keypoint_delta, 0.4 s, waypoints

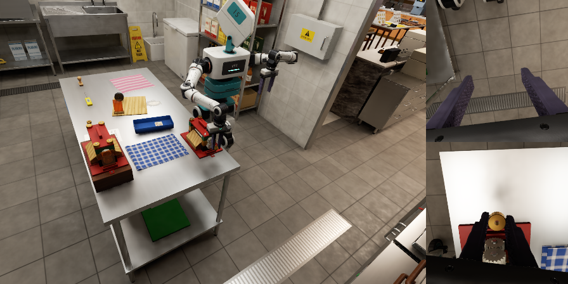R 109 901 1054, 0 100 -1, -93 0 -38, 27. L 445 739 1518, 0 100 0, 84 0 55, 80. Base. Camera 1005, 6 63 77, 99 -10 0

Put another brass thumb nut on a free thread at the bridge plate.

R461422533468500499529500505 L500500500 B500500500
